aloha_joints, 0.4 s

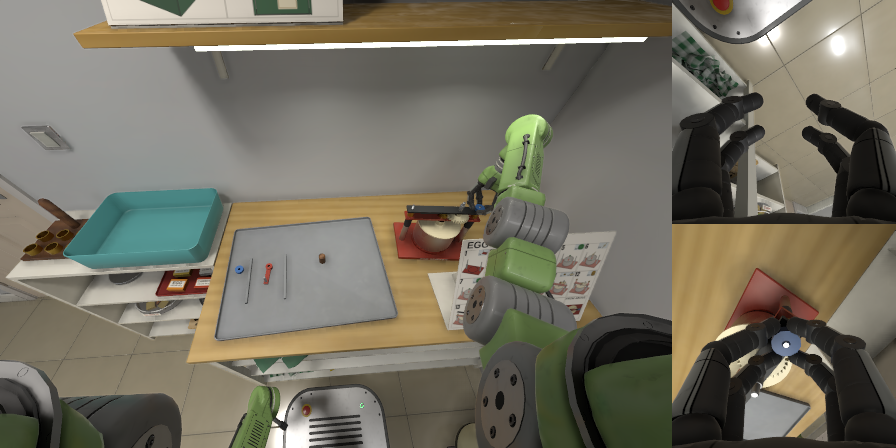R joints 31 56 30 16 45 -127 165, 609 -514 1065, 0 0 -100, -87 -49 0, 6, tips 19 -11 147, 18 11 147, -18 12 147, -18 -10 147. L joints -2 -18 -13 72 146 57 147, 130 255 546, -9 24 -97, -83 51 21, 40, tips 18 28 147, 18 -28 147, -18 -28 147, -18 28 147. Torso joints 778. Base. Camera 109 -7 1620, 64 -4 -77, -7 -100 0
[-0.032, -0.308, -0.218, 1.255, 2.557, 1.003, 2.565, 0.32, 0.018, 0.028, 0.147, 0.018, -0.028, 0.147, -0.018, -0.028, 0.147, -0.018, 0.028, 0.147, 0.539, 0.972, 0.519, 0.284, 0.792, -2.223, 2.882, 0.04, 0.019, -0.011, 0.147, 0.018, 0.011, 0.147, -0.018, 0.012, 0.147, -0.018, -0.010, 0.147, 0.778, 0.000, 0.000, 0.000]

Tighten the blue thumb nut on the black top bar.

[-0.033, -0.308, -0.218, 1.256, 2.557, 1.003, 2.566, 0.31, 0.018, 0.028, 0.147, 0.018, -0.028, 0.147, -0.018, -0.028, 0.147, -0.018, 0.028, 0.147, 0.539, 0.970, 0.520, 0.285, 0.793, -2.223, 2.881, 0.19, 0.019, -0.018, 0.146, 0.018, 0.021, 0.146, -0.018, 0.019, 0.146, -0.018, -0.018, 0.146, 0.778, 0.000, 0.000, 0.000]
